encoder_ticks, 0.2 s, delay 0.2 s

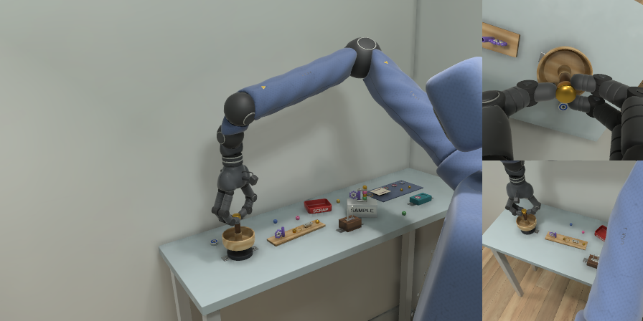R joints 130 17 -113 104 -71 34 86, 707 15 965, 0 1 -100, 3 100 1, 14, tips 0 -18 158, 15 19 159, -15 18 159. Torso joints 457. Camera -82 794 1505, 66 -68 -30, -73 -67 -8
3524,2246,763,3226,1239,2434,3024,14,0,-18,158,15,19,159,-15,18,159,457

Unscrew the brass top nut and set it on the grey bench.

3560,2230,711,3232,1297,2452,2525,0,0,-8,152,15,11,155,-15,9,155,458
